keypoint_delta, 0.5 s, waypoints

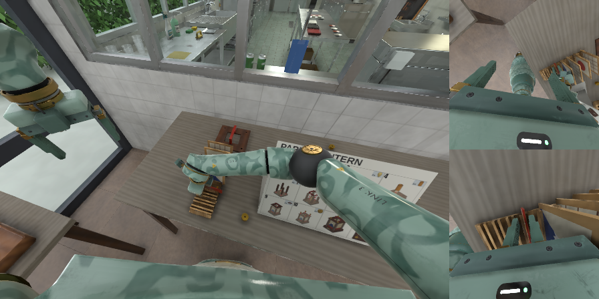R -97 572 286, -10 97 21, 28 -17 94, 21. L -338 277 250, 0 100 0, 87 0 50, 110. Base. Camera 1414, 0 77 64, 100 0 0

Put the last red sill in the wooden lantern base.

R500500500506496520494503481 L500500499500501500499500502 B500500500
